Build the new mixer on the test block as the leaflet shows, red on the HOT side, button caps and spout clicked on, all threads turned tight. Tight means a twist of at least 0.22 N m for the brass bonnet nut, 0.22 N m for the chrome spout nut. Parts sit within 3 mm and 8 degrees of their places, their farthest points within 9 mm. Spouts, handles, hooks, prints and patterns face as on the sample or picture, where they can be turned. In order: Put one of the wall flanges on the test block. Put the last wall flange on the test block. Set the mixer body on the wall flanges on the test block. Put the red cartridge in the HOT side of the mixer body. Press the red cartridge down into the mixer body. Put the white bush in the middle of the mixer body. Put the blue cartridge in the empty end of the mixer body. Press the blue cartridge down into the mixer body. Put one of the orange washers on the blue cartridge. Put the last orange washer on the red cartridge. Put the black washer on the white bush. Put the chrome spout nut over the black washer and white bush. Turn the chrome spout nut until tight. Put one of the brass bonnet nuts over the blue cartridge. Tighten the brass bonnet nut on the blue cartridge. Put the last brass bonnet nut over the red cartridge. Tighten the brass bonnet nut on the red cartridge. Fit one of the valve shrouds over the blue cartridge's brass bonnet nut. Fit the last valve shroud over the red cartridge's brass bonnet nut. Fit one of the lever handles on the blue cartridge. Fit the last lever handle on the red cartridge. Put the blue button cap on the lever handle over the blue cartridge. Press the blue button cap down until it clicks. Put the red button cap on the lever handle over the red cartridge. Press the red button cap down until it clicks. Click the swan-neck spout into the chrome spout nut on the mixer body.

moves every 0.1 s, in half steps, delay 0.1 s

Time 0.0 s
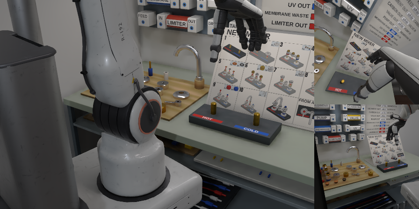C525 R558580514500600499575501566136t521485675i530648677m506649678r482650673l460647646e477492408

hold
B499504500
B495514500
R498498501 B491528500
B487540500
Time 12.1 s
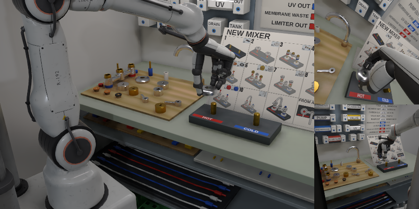C525 R547615524500600501575499567058t521522677i534601678m509600678r486560580l469559572e443523443

R572500424
R572500426
R572498428497502499500
R568500435
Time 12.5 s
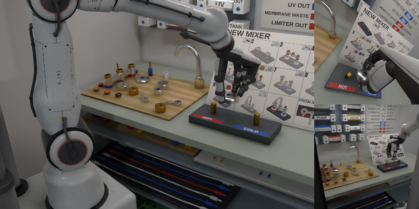C525 R563615508499600501575500566058t521522677i534601678m509600678r486560580l469559572e449523446

R561500443497500499500
R553500454
R542498463
R528498475
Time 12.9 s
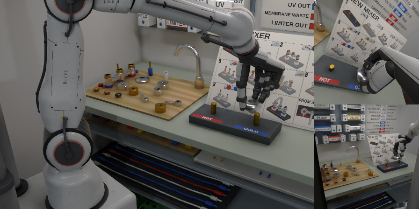C525 R575615498499600500575501567058t521522677i534601678m509600678r486560580l469559572e457524447

R515498486
R507498492
R504498494
R501498497499500498500
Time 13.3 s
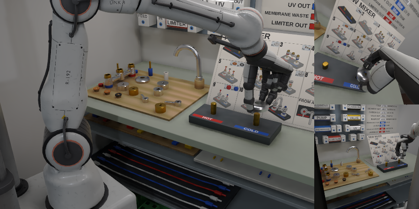C525 R577615495499600500575500566058t521522677i534601678m509600678r486560580l469559572e459524447

hold
hold
hold
hold
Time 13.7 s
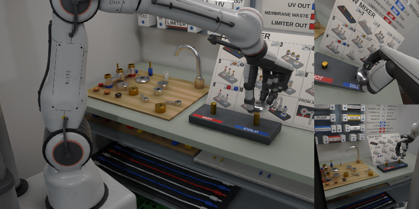C525 R577615495500600500575500566058t521522677i534601678m509600678r486560580l469559572e459524447

hold
R497500499
hold
hold
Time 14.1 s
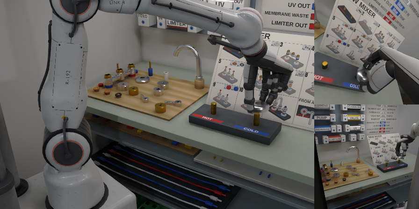C525 R577615495500600500575500566058t521522677i534601678m509600678r486560580l469559572e459524447

hold
R497508504
R498520505
R498526505
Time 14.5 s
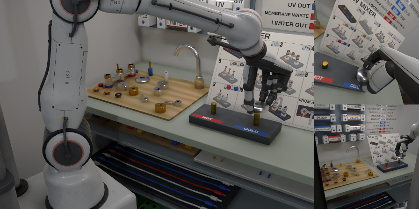C525 R577617496500600500575500567058t521522677i534601678m509600678r486560580l469559572e459524447

R498524501
R499522498
R499524498
R497534499
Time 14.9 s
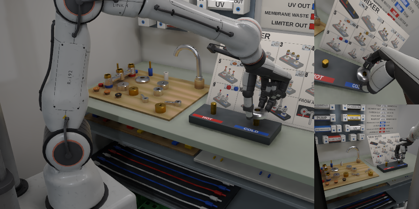C525 R577623496500600500575500567058t521522676i534601678m509600678r486560580l469559572e461525448

R498538501
R500530500
R499518498
R499506498
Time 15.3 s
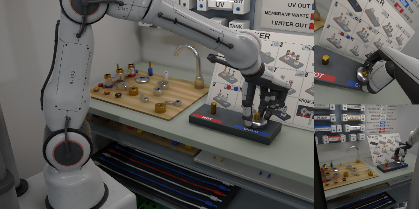C525 R577630497500600500575500567058t521522676i534601678m509600678r486560580l469559572e463525449

R497502499
hold
hold
Rt501507500i500497500m500497499r500501500
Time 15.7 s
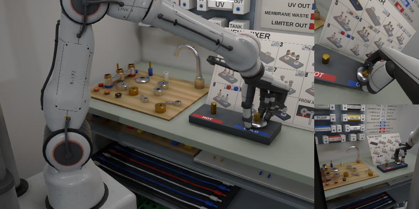C525 R577631497500600500575500567058t521522676i534601678m509600678r486560580l469559572e463525449

Rt500502500i500499500m500499500
Rt500499500i500501500m500501500r500499500
Rt500499500i500501500m500501500r500499500
Rt500498500i500502500m500502500
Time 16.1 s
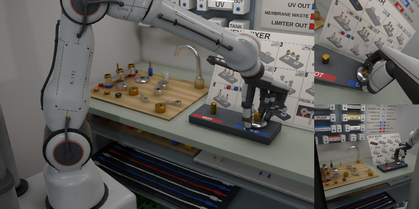C525 R577630497500600500575500567061t521520677i534603678m509602678r486559580l469559572e463525449

Rt500498500i500502500m500503500
R500488500t500495500i500507500m500507500r500500502l500499502
R496476502t500499500i500505500r500497504
R480468514500502500500t500498500i500507500m500508500r500498508l501497507
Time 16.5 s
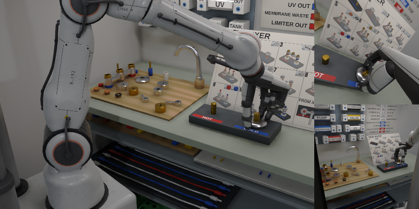C525 R577628497500600500575500567070t521517677i534609678m509608678r486559582l469558574e462525448

R462470532t500501500r500499506l501498505
R443478551500504500500t500502500r500500504l502497505
R428488565500504500500t500503500r500500503l501499506
R421496571500504500500r500500503
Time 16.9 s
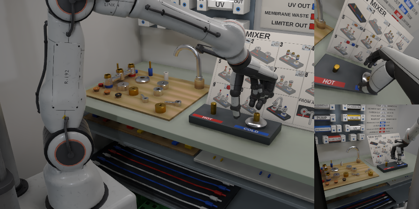C525 R566624507500600500577500564073t521519677i534612678m509613678r486557588l470555580e453523447

R422498572501504502500r500500503
R423500574501506502500r500500503l500500502
R425500573501506502500r500500503
R425498573501504502500
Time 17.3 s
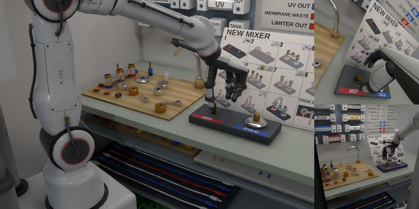C525 R549624523500600499579500561072t521520677i534612678m509613678r486557593l470555585e445523445

R426498575501504502500
R427500577501506502500
R427498577503506501500
R429498578503506501500
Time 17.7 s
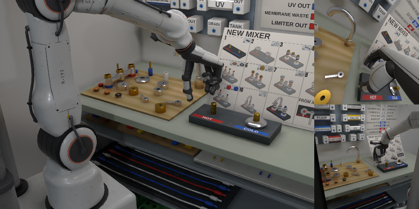C525 R533623540501600499582500558072t521520677i534612678m509613678r486557593l470555585e444523445

R430500580501506502500
R430500580501504502500
R433498580501504502500
R436498581501504502500
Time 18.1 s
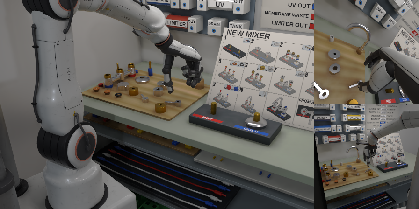C525 R518623558501600499584500554072t521520677i534612678m509613678r486557593l470555585e447523451

R437500585503504501500
R437500585503506501500
R440498586501506502500
R443498587501504502500
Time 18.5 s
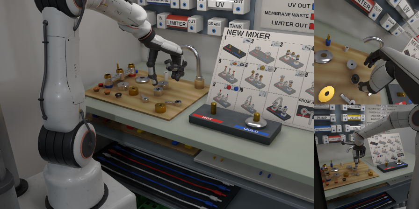C525 R505623577502600499587499550072t521520677i534612678m509613678r486557593l470555585e449525463

R445500588501504502500
R445502588503504501500
R446504585503504501500
R451506576503504501500
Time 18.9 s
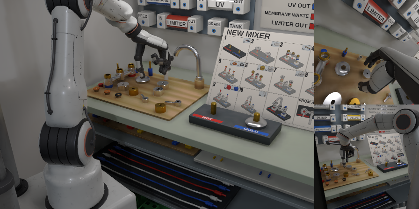C525 R493624597501600499588499547072t521520677i534612678m509613678r486557593l470555585e449531480

R457508566503504501500
R466510553
R475512539
R487512520503500501500
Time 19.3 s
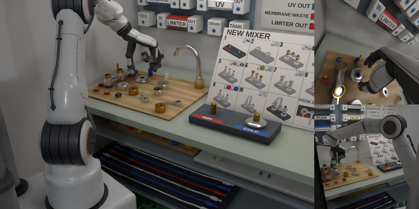C525 R485627610501600499589499545072t521520677i534612678m509613678r486557593l470555585e447537491

R495508507
R498504501
hold
R498500496500500500500
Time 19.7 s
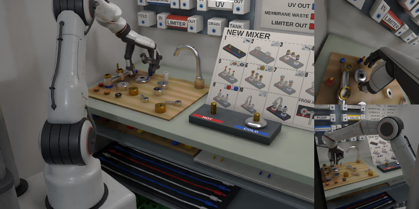C525 R484628612501600500589499545072t521520677i534612678m509613678r486557593l470555585e447537492

hold
R501498497
hold
hold
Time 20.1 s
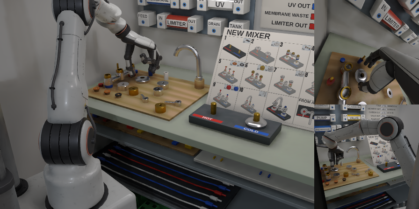C525 R484628611501600500589499545072t521520677i534612678m509613678r486557593l470555585e447537492

hold
R500496496
hold
hold
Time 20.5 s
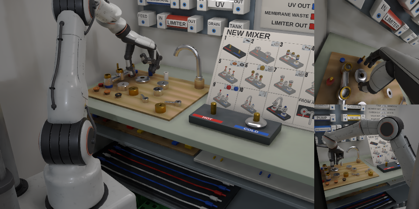C525 R484628611501600500589499545072t521520677i534612678m509613678r486557593l470555585e447537492

hold
R500506496
R500516496
R500526496
